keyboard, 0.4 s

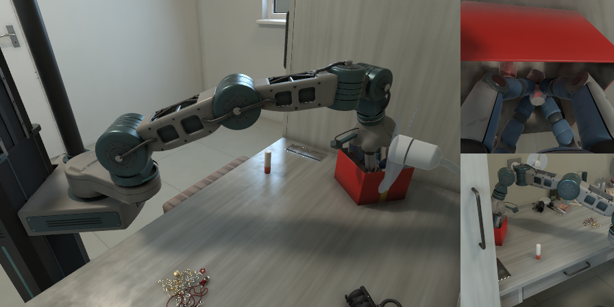R 374 422 668, 34 91 22, 44 -36 82, 15, tips 0 -17 157, 17 0 157, 0 17 157, -17 0 157. Camera 493, -2 49 87, 100 4 0

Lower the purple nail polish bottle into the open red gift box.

> f17 x14 thumb 0 -2 2 index 2 0 1 middle 0 3 2 ring -2 0 1
